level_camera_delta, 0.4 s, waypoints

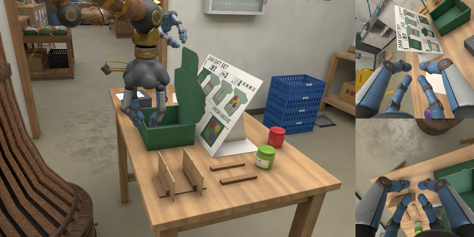R -78 337 715, 0 100 0, 71 0 71, 36, tips 0 -31 179, 25 0 179, 0 25 179, -25 0 179. L 14 205 1327, 52 60 -61, -79 6 -61, 34, tips 0 29 178, 24 0 178, 0 -24 178, -24 0 178. Base. Camera 505, 2 42 91, 100 -4 0

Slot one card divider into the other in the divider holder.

R500500500500500500488t500509498i493500497m500493497r507500497 L504493488499506496482t500496499i501500501m500498501r498500501
